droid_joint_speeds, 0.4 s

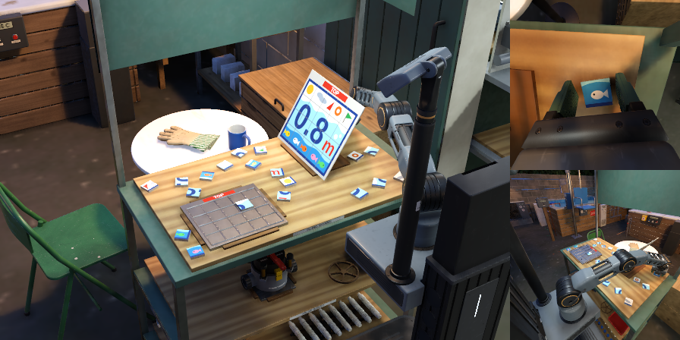R joints 17 65 48 19 45 -41, 736 -165 41, 44 10 -89, 23 -97 0, 62. Torso joints 493. Base. Camera -1133 1214 1419, 73 -38 -57, -47 -88 -1

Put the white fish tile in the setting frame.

[0.00, 0.00, 0.00, 0.00, 0.00, 0.00, 0.62, 0.000, 0.000, 0.000, 0.000]
